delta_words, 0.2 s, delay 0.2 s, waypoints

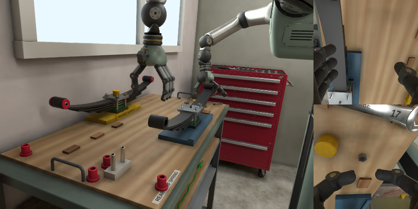R 287 278 1236, 6 94 -35, 99 -10 -10, 27, tips 0 -24 129, 23 103 129, 0 21 130, -23 102 129. L -12 153 718, 0 100 -1, -91 1 41, 93, tips 0 56 145, 23 -54 147, 0 -54 147, -23 -54 147. Base. Camera 343, 1 26 97, 100 -5 0

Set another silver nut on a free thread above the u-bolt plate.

R down 10 near 1 tipaway 0 close 1t500500499i500499501m500500500r500500500 L right 0 open 2t500500500i500500500m500500500r500500500 B500500500
